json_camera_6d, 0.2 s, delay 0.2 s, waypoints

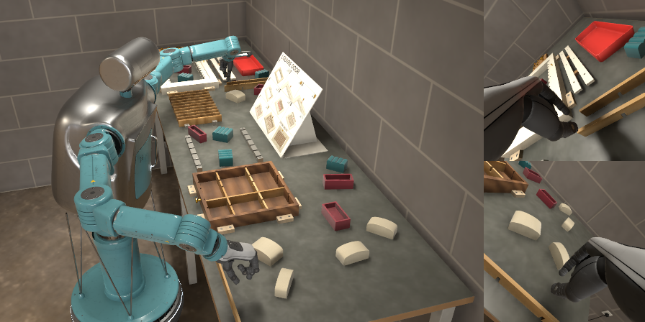R 2 290 1256, 9 84 54, 94 -25 23, 8, tips 15 30 125, 15 64 125, 7 44 74. L -74 -408 2415, -2 82 57, 40 53 -75, 8, tips 15 -30 125, 15 -64 126, 6 -44 74. Base. Camera 978, -2 -86 -52
{"right": {"position": [0.002, 0.290, 1.256], "rotation": [-0.333, -0.485, 0.809, 0.938, -0.254, 0.235], "gripper": 0.008, "thumb": [0.015, 0.030, 0.125], "index": [0.015, 0.064, 0.125], "middle": [0.007, 0.044, 0.074]}, "left": {"position": [-0.074, -0.408, 2.415], "rotation": [0.915, -0.218, 0.339, 0.403, 0.531, -0.745], "gripper": 0.008, "thumb": [0.015, -0.030, 0.125], "index": [0.015, -0.064, 0.126], "middle": [0.006, -0.044, 0.074]}, "base": [0.000, 0.000, 0.000]}

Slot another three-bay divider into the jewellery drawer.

{"right": {"position": [0.002, 0.292, 1.256], "rotation": [-0.333, -0.486, 0.808, 0.938, -0.253, 0.235], "gripper": 0.008, "thumb": [0.015, 0.030, 0.125], "index": [0.015, 0.063, 0.125], "middle": [0.007, 0.044, 0.075]}, "left": {"position": [-0.074, -0.409, 2.414], "rotation": [0.920, -0.213, 0.330, 0.392, 0.538, -0.746], "gripper": 0.009, "thumb": [0.015, -0.030, 0.125], "index": [0.015, -0.064, 0.126], "middle": [0.006, -0.044, 0.074]}, "base": [0.029, 0.081, -0.117]}
